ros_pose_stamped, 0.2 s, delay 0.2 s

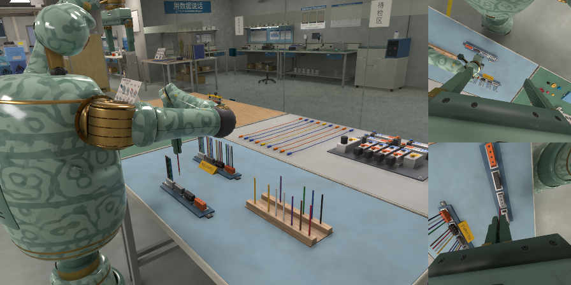R 430 -18 988, 1 -1 -100, -97 24 -1, 4. L 333 104 1369, 0 0 -100, 0 100 0, 110. Base. Camera -286 -863 1405, 70 63 -34, 66 -75 -6
right_pose: {position: {x: 0.4304, y: -0.0183, z: 0.9880}, orientation: {x: -0.617, y: 0.787, z: -0.006, w: 0.000}}
right_gripper: {position: 0.0037}
left_pose: {position: {x: 0.3328, y: 0.1037, z: 1.3687}, orientation: {x: -0.001, y: 1.000, z: -0.001, w: 0.001}}
left_gripper: {position: 0.1100}
base: {forward: 0.0000, left: 0.0000, turn_left: 0.000}

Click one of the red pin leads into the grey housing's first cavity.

right_pose: {position: {x: 0.4260, y: -0.0026, z: 0.9557}, orientation: {x: -0.618, y: 0.786, z: -0.004, w: 0.003}}
right_gripper: {position: 0.0000}
left_pose: {position: {x: 0.3328, y: 0.1034, z: 1.3686}, orientation: {x: -0.001, y: 1.000, z: -0.001, w: 0.001}}
base: {forward: -0.0001, left: -0.0002, turn_left: 0.000}
